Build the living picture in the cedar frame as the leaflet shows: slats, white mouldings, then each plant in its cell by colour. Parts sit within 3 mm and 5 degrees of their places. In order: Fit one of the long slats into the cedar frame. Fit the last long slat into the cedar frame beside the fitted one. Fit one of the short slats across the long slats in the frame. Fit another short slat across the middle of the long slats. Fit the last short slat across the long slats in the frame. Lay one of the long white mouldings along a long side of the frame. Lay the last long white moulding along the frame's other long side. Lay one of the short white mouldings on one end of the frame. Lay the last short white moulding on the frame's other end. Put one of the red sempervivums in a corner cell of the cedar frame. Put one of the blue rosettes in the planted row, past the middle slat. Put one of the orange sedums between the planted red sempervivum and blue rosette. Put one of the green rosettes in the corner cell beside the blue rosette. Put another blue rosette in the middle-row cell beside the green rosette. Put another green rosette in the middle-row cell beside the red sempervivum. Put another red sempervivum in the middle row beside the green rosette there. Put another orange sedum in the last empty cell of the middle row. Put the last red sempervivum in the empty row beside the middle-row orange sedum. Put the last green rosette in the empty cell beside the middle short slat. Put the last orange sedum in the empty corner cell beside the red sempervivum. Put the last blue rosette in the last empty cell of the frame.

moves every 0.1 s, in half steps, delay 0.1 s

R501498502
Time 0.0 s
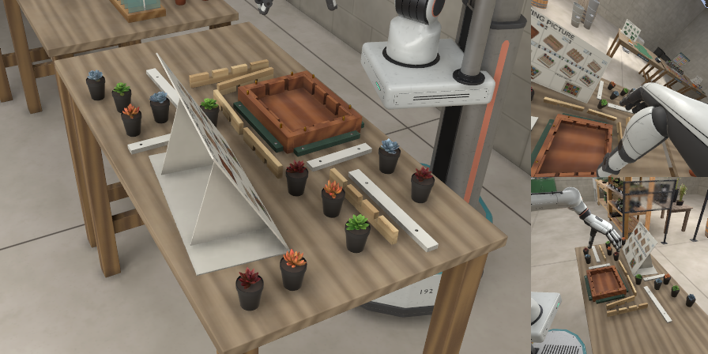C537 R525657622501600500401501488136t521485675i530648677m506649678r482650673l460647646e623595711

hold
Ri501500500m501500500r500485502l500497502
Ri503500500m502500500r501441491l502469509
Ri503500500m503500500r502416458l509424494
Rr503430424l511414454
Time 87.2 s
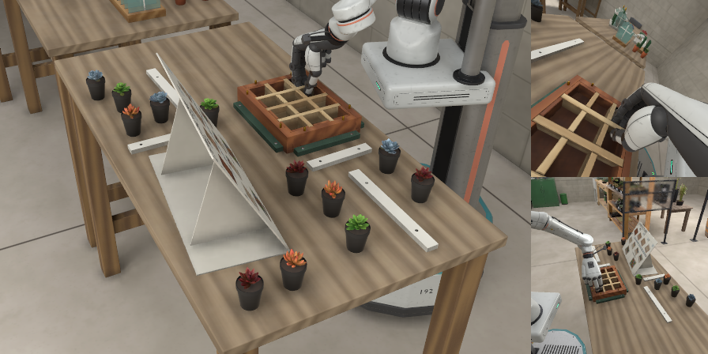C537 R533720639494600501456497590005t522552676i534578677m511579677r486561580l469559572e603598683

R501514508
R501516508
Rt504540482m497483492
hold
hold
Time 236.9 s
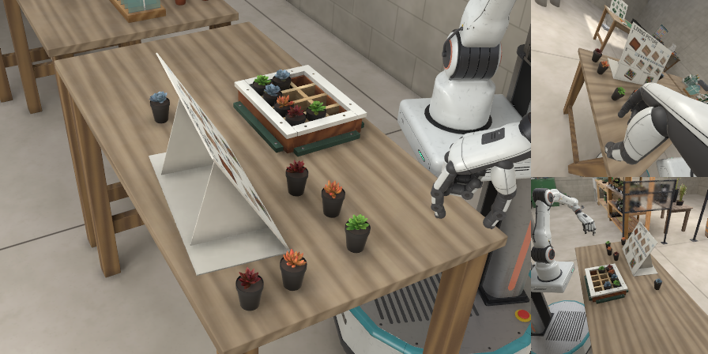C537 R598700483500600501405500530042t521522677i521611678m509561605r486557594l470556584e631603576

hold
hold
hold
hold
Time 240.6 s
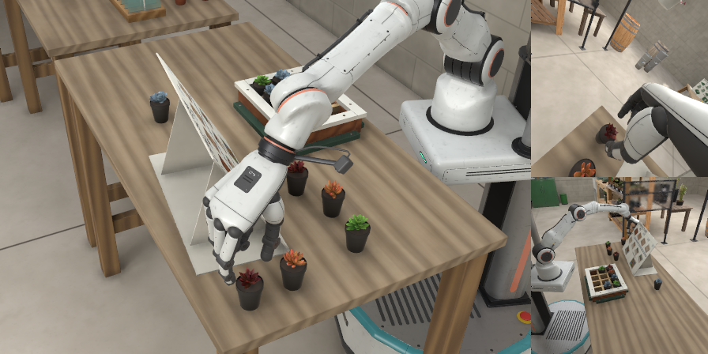C537 R499707456501600500426501432038t522525677i521607679m509561605r486557594l470556584e586629561

R503532503t500505500i500493500
R503524501t500505500i500493500
R501514502t500500499i500493500
R501504502t500503499i500495499r500500499
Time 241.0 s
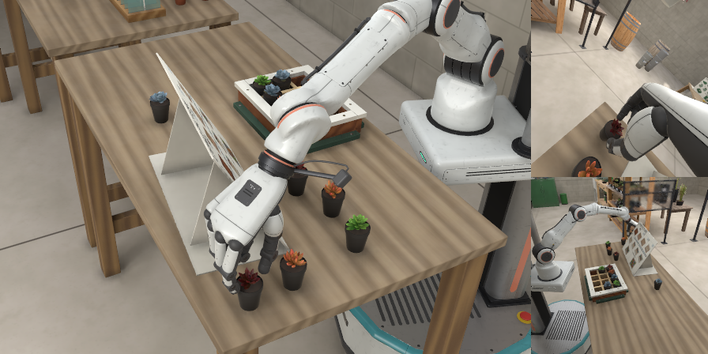C537 R499714456501600501426501432028t521531677i522600679m509561605r486557594l470556584e585630560

Rt500505499i500495498m500500496r500500496l500500497
Rt500507499m500500495l501500496
Rt500508499i500495499r500500496
Rm500500495r500500496l501501496
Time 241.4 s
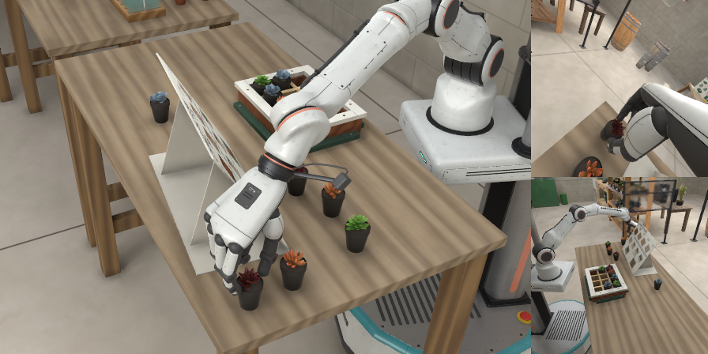C537 R499715456501600500426501432027t521532676i521598678m509561602r486557591l470556582e585631560

Rt501506499m500500496r500500496
Rm500500496r500501496l500501497
Rm500501497l500501498
R503496503
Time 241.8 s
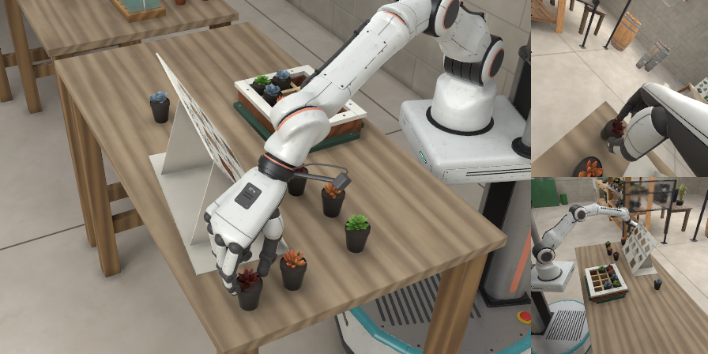C537 R499715456501600500426501432026t521533676i521599678m509561596r486557586l470557578e585631560

Rr499502498
hold
hold
R505482502
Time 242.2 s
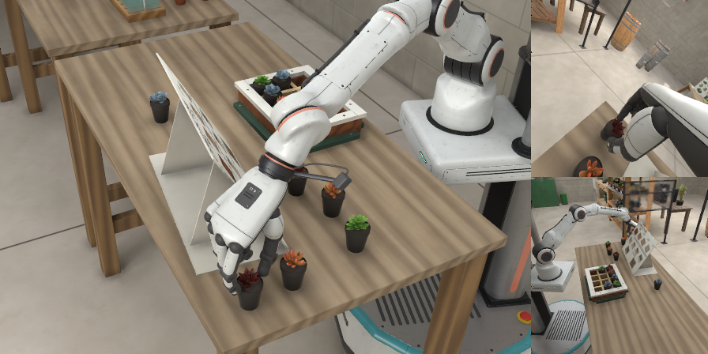C537 R499715456501600500426501432026t522533676i521599678m509563594r486559584l469558576e585630560

R506464504
R511438507498498501500
R519422512498494501500
R533410520500490500500
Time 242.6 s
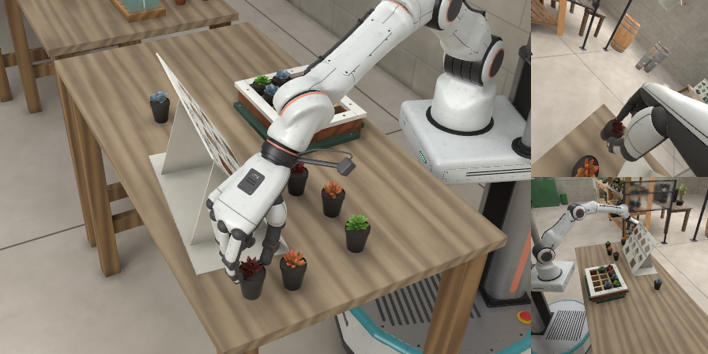C537 R500706457500600500427500431026t522533676i521599678m509563594r486559584l469558576e587628562

R544408527502486499500
R554414538500482500500
R561428552500480500500
R563448569502482499500
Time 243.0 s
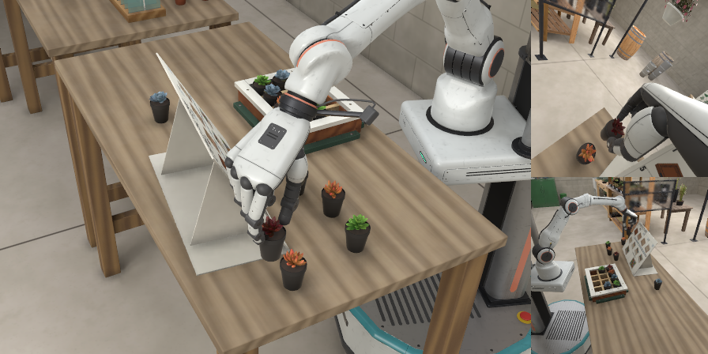C537 R510688463499600499435499424026t522533676i521598678m509563594r486559584l469558576e593616570

R561468582501482497500
R555482593501484497500
R546490598501486497500
R539496603503490497500t499505500
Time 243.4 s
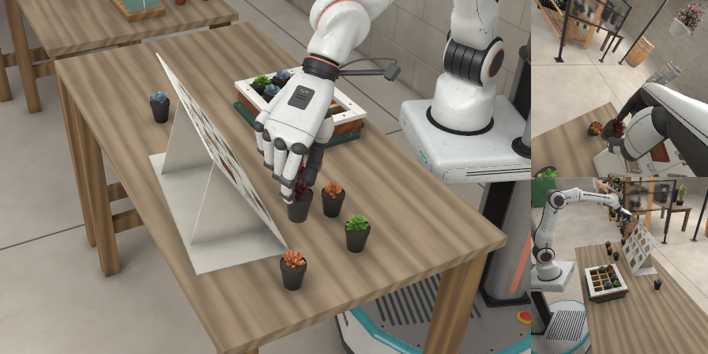C537 R522681481499600499445498416026t522533676i521598678m509563594r486559584l469558576e605604586

R532498607503492497500
R526498608503492497500
R520500610503492497500
R516500609
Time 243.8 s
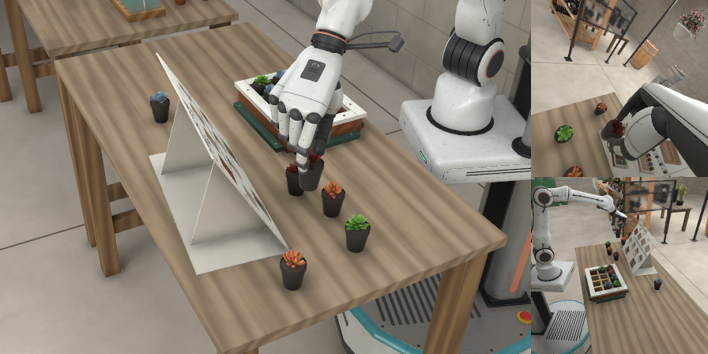C537 R528681503499600499451498413027t520532677i521598678m509562594r486559584l469558576e616597600

R514500610502496499500
R511498609502494499500
R509500609503494497500
R506500611503496497500
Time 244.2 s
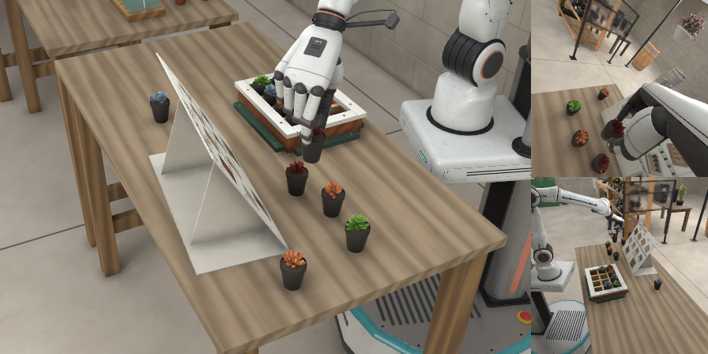C537 R530681526499600498454498411027t520532677i521598678m509562594r486559584l469558576e627595611

R506500611504496499500
R506500611504494499500
R504500611504494499500t501506499i501494499
R504500611503494497500
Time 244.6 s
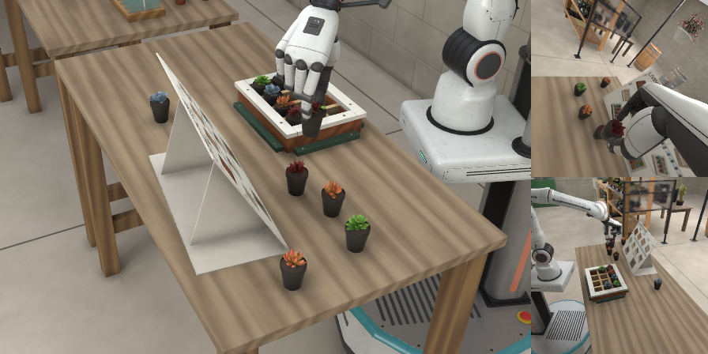C537 R531680550499600498458498409027t520532677i521598678m509562594r486559584l469558576e636595616

R504500611503494497500
R504500611503494497500
R503502609503494497500
R503502609506494498500
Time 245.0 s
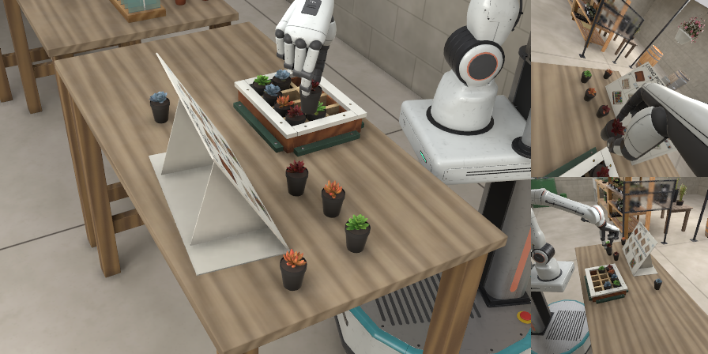C537 R531680573499600497462497408026t521533677i521598678m509562594r486559584l469558576e640595615

R502502612506494498500
R503506609503492497500
R502518607503492497500
R503540597503492497500
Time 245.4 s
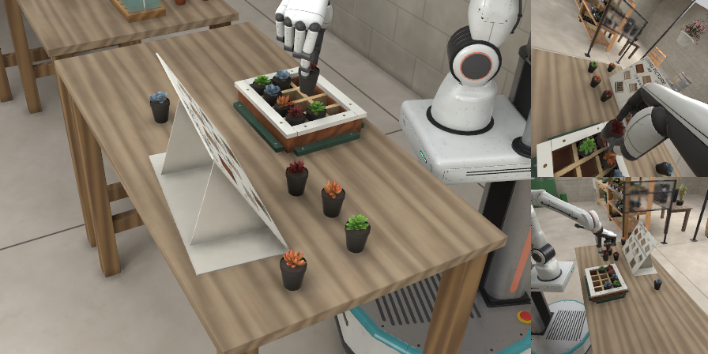C537 R531681596499600497466497406026t521533677i521598678m509562594r486559584l469558576e638595613

R502560582503494497500
R501568555503496497500
R500564530
R502546512
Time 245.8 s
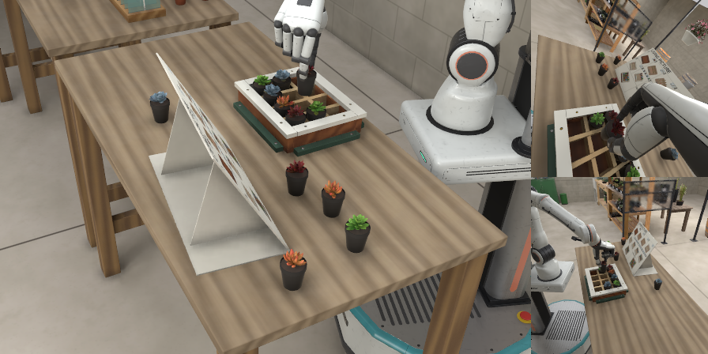C537 R531693611500600498470498405026t521533677i521598678m509562594r486559584l469558576e629595615

R502526506
R501510502
hold
hold
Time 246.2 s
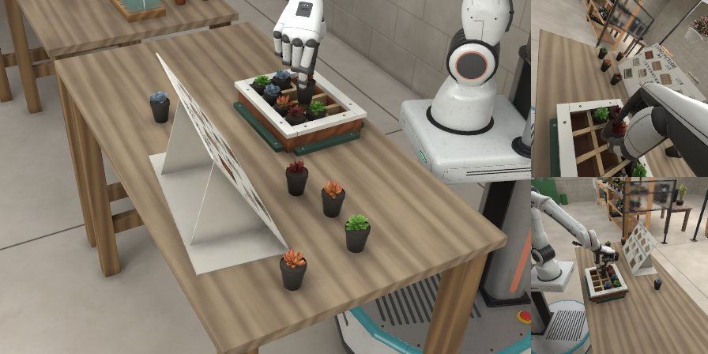C537 R531699612500600499470499405026t521533677i521598678m509562594r486559584l469558576e626595616

R503498501t502506499
hold
hold
hold
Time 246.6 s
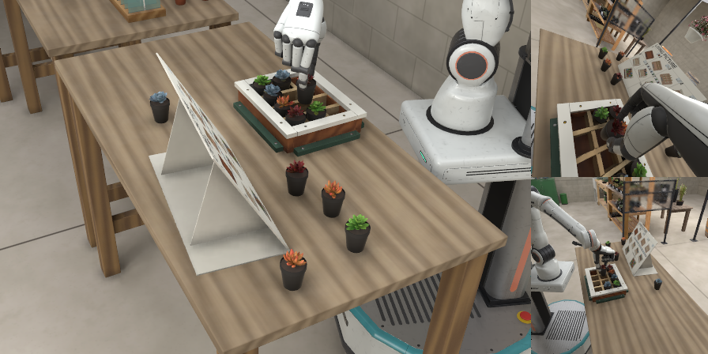C537 R531699612500600499470499405026t522533677i521598678m509562594r486559584l469558576e626595616

R502500499
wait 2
R500498500
hold
R497506499
R496518499504500499500
R497530499
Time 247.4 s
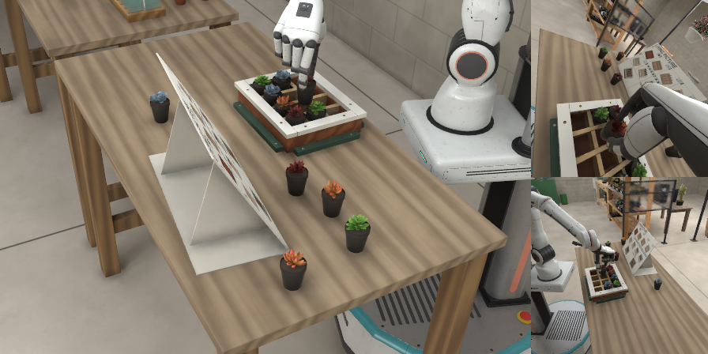C537 R531699612500600499470499405026t522533677i521598678m509562594r486559584l469558576e626595616

R498538501502498499500
R500538500
R500534500500500500500
R503524501
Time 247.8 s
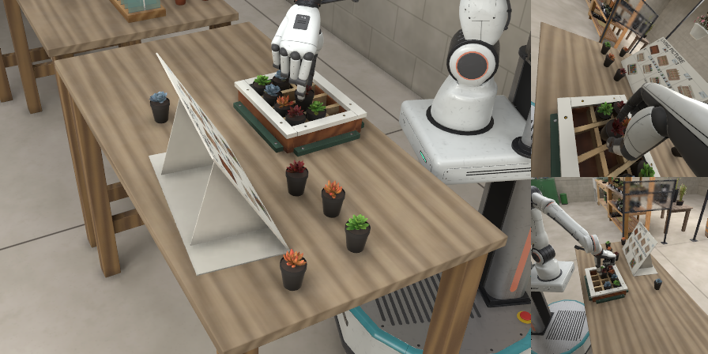C537 R530707612502600501471501404026t522533677i521598678m509562594r486559584l469558576e622595617

R503516501
R501508502
Rt500505499
hold
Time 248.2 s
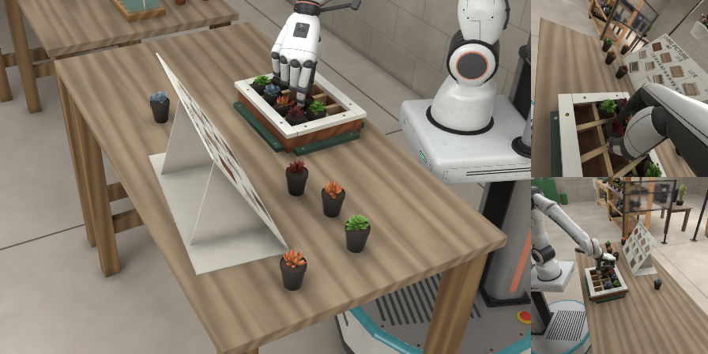C537 R531711612502600501471501404026t522533677i521598678m509562594r486559584l469558576e620595618

hold
R502498499t499503500i500497500
Rt500501500i500501500
R500496500t500499500
R500494500t501498500i500502500
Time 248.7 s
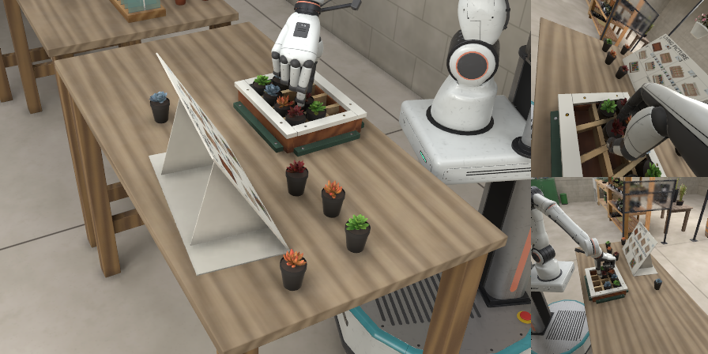C537 R531711612501600501471501404028t522532677i521599678m509562594r486559584l469558576e620595618

R500482500t500497500i500502500
R502468499t500497500i500503500
R502446495t500493500i500508500m500499504r500499503l500499502
R503432486t500493500i500508500m500499507r500501505l501497504
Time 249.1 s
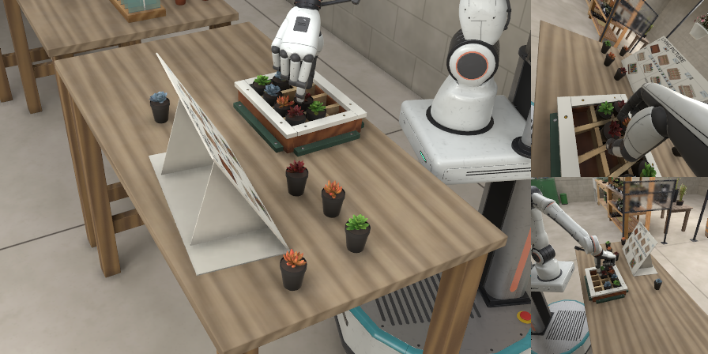C537 R531706611501600501471501404032t522529677i521602678m509562594r486559584l469558576e622595617

R506434457m500500508r500500505l501498504
R508448429m500500506r500501505l501498504
R510468409m500500504r500500503l500500503
R512488402498500501500r500500503
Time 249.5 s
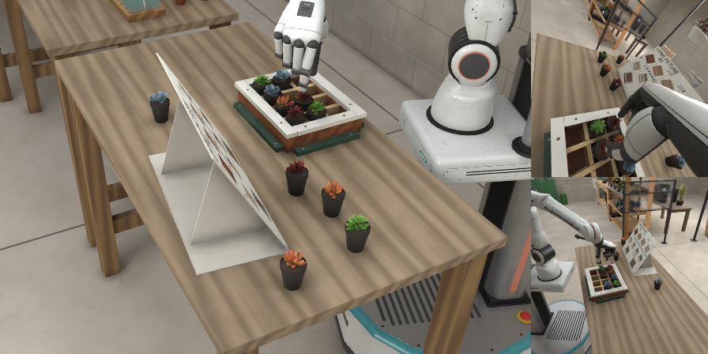C537 R532693601501600502471502404042t522523677i521610678m509562603r486559590l470555582e631595614

R512500398r500499502l501501502
R512502398
R512504398r500499501
R512504398r500499501l500500501
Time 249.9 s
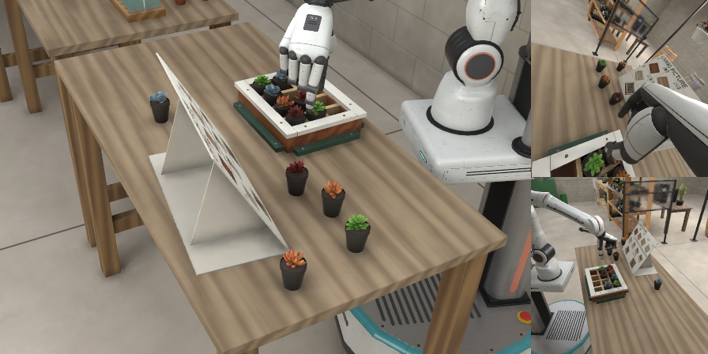C537 R535693579502600502471503404042t522522677i521610678m509561605r486558593l470556584e636595614

R510504399r500499501
R510504399494500502500
R510502399
R511502400
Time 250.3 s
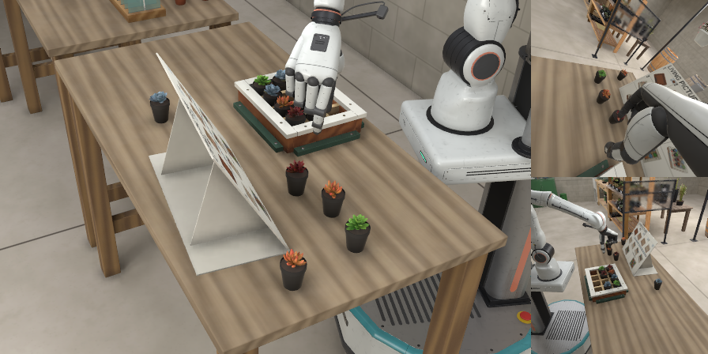C537 R538694557502600502471502404042t522522677i521610678m509561605r486557594l470555585e635595615

R512504398
R512506398
R511510400494500502500
R511516407
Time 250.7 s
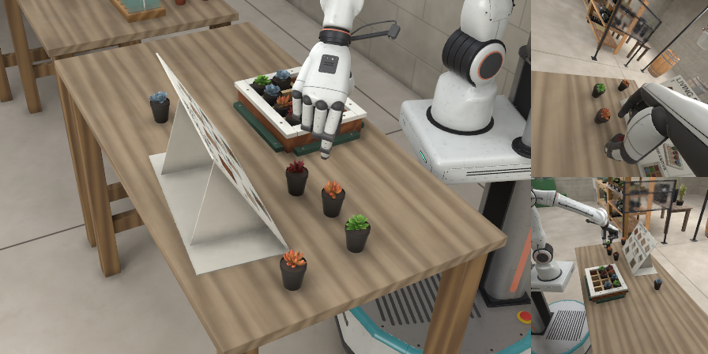C537 R540695535502600502471502404042t522522677i521610678m509561605r486557594l470555585e630595613

R508532433
R505544460
R502538482
R501524496
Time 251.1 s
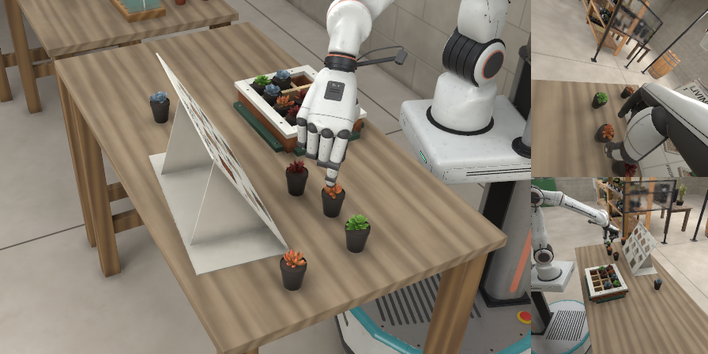C537 R542703521501600501471501404042t522522677i521610678m509561605r486557594l470555585e624595609

hold
hold
R501500502
R501500502
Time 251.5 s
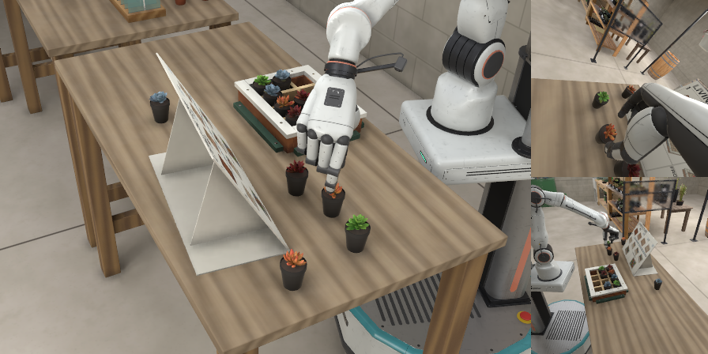C537 R542705521501600500471500404042t522522677i521610678m509561605r486557594l470555585e622595608

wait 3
R499498504
hold
R501498502
hold
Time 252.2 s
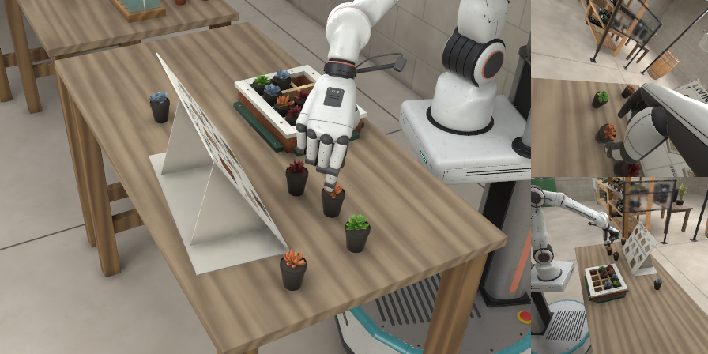C537 R542705521501600500471500404042t522522677i521610678m509561605r486557594l470555585e622595608

hold
R501514504t499507500i500494500
R503528503
R503536503i500494500
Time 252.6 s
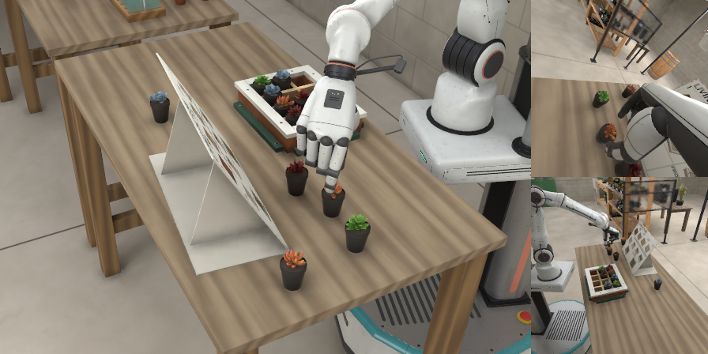C537 R542707521501600500471500404037t521525677i521607678m509561605r486557594l470555585e622595607

R503532501t500505500i500493500m499500501
R501526502t500505500i500493500
R501516502t500506500i500493500
Rt500501499i500497499
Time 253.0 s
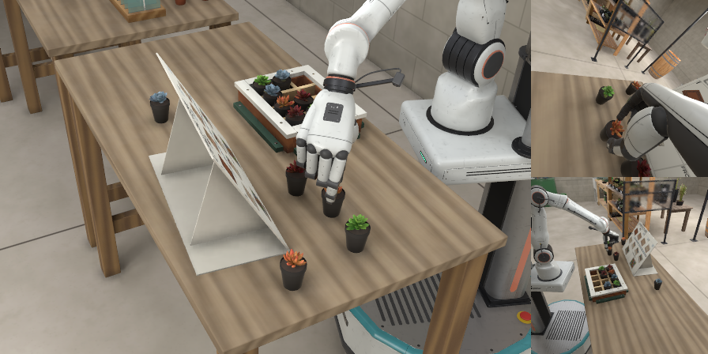C537 R542714521501600500471500404028t521532677i521600679m509561605r486557594l470555585e619596605

Rt500504499i500495499m500501499r500500499l501500499
Rt501505499i501494499m500500496r500500496l501500496
R501498502t501506499m500500495
Rt501506499i500494499m500500495r500500496l501500496
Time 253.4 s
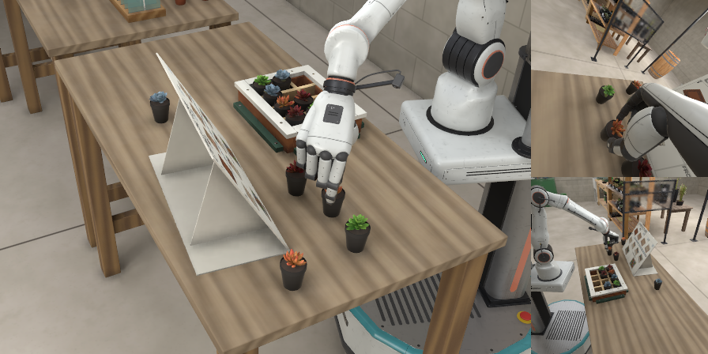C537 R542714521501600500471500404026t521532677i522598678m509562603r486557591l470556582e619596605

Rm500500495r500500496l501501496
R501496502m500500496r500500496
R501484504m500500496r500501497l500501497
R500466506
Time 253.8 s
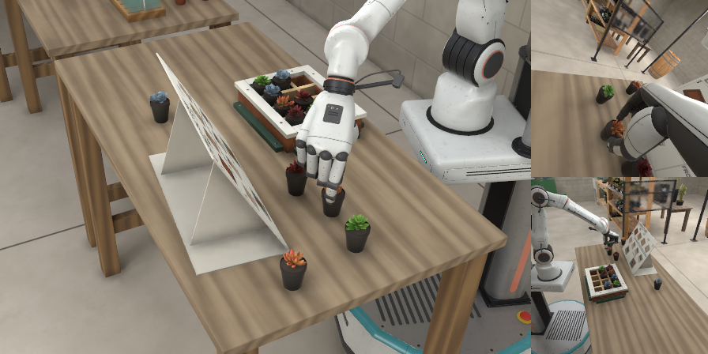C537 R542714521501600500471500404026t521533677i521598678m509562597r486557586l470557578e619596605

R497444520m500501498r499502498l500501498
R495432538
R492436567
R488446591
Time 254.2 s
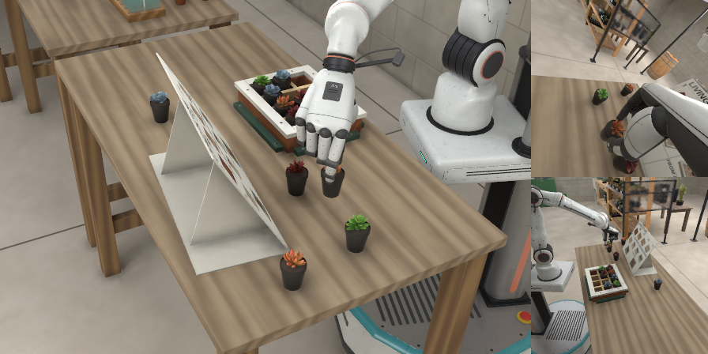C537 R541702527500600499471499404026t521533677i521598678m509562594r486559584l470558576e624595609

R484456603
R483460606502500499500
R485462605
R487460605
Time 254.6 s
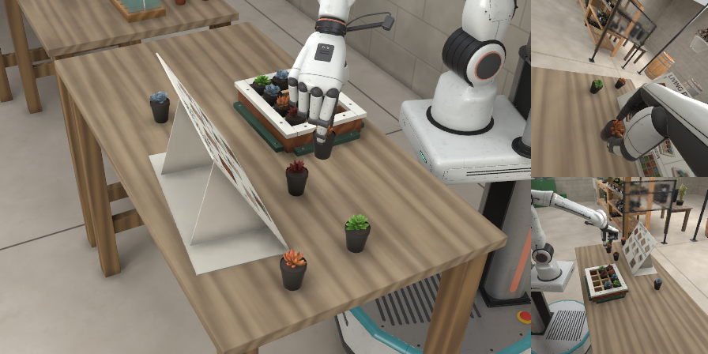C537 R537693548500600498471498404026t521533677i521598678m509563594r486559584l469558576e633595615

R485460605
R485460605
R485464605
R485466607
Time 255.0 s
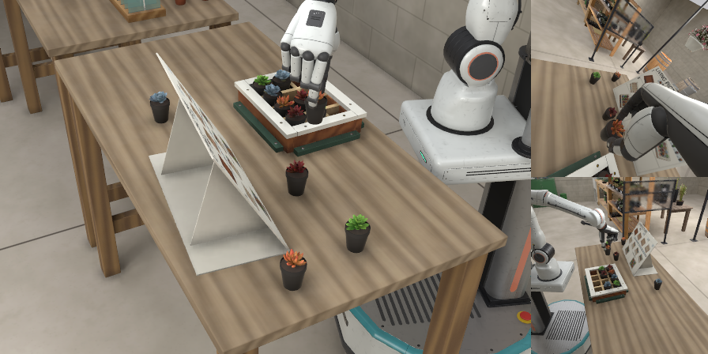C537 R534684570500600498471498404026t521533677i521598678m509563594r486559584l469558576e638595615

R484472608
R482480610
R482490610
R485498612
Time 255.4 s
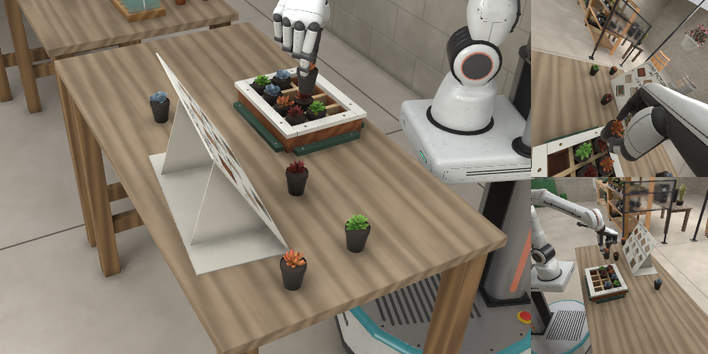C537 R530679593500600498471498404026t521533677i521598678m509563594r486559584l469558576e636595614

R484508610t499505499r500501499
R484520608
R485546595
R489568576
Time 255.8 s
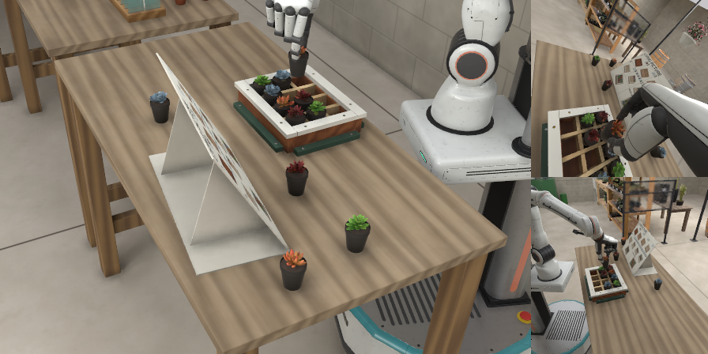C537 R526681616500600497470497404026t520532677i521598678m509563594r486559584l469558576e627595616

R494574549
R498566524
R499548509
R501528504
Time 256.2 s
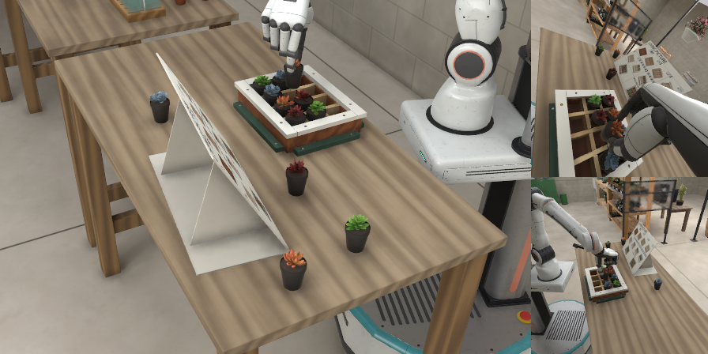C537 R524696625501600498471498404027t520532677i521598678m509563594r486559584l470558576e617596620

hold
hold
R500498500
hold
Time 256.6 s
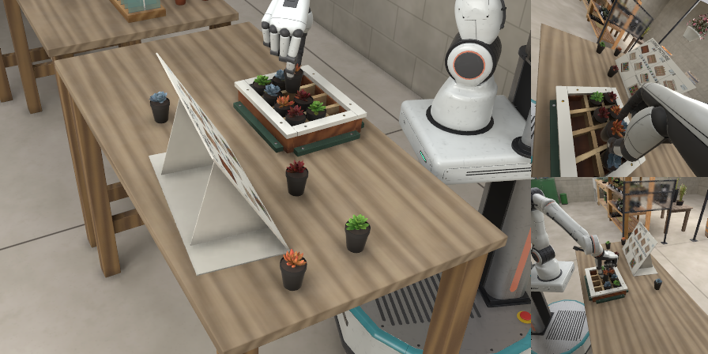C537 R524699625500600499471499404026t520532677i521598678m509563594r486559584l470558576e616596621

hold
hold
R501498497
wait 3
R502512499
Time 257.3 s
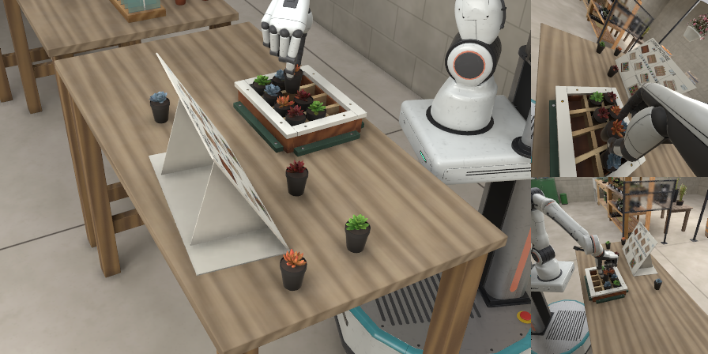C537 R524699625500600499471499404026t520532677i521598678m509563594r486559584l470558576e616596621

R504526499
R504538499
R502540499498500501500
R500536500
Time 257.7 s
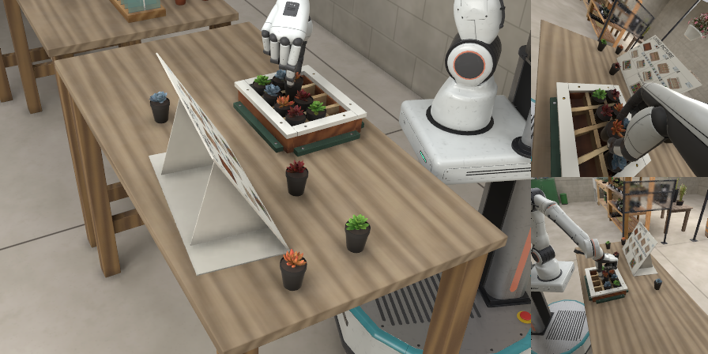C537 R524705625501600499471499404026t520532677i521598678m509563594r486559584l470558576e615597622

R501528502
R503520501
R502512499
R502504499
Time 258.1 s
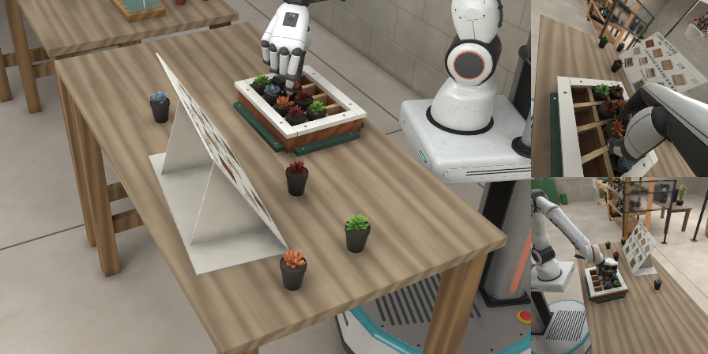C537 R524711625501600498471498404026t520532676i521598678m509563594r486559584l470558576e612597623

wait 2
Rt501504500i501496499
R500498500t500501500i500499500
R500496500t500499500i500501500
R502494499t500499500i500501500
R503482501t500498500i500502500
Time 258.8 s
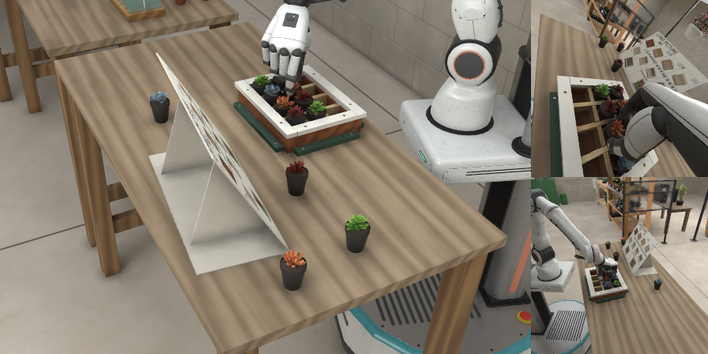C537 R524711625500600498471498404028t520532677i521599678m509563594r486559584l470558576e612597623

R502466499t500498500i500502500
R502442493t500494500i500507500m500500502r500499502l500499501
R501428480t501491500i500510500m500500503r500499503l500500504
R500436451t501494500m500499508l500500504
